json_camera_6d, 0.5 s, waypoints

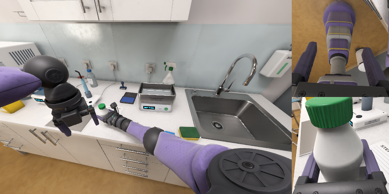R -252 97 571, -88 -29 37, 47 -53 70, 53. L -198 92 305, -1 80 60, 86 -30 41, 68. Camera 500, 0 -80 -60
{"right": {"position": [-0.252, 0.097, 0.571], "rotation": [0.005, -0.796, -0.605, 0.470, -0.532, 0.704], "gripper": 0.053}, "left": {"position": [-0.198, 0.092, 0.305], "rotation": [-0.507, -0.523, 0.685, 0.862, -0.303, 0.407], "gripper": 0.068}}

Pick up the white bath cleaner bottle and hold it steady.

{"right": {"position": [-0.247, 0.103, 0.538], "rotation": [0.000, -0.797, -0.604, 0.473, -0.532, 0.702], "gripper": 0.048}, "left": {"position": [-0.200, 0.091, 0.322], "rotation": [-0.511, -0.522, 0.683, 0.859, -0.306, 0.410], "gripper": 0.060}}
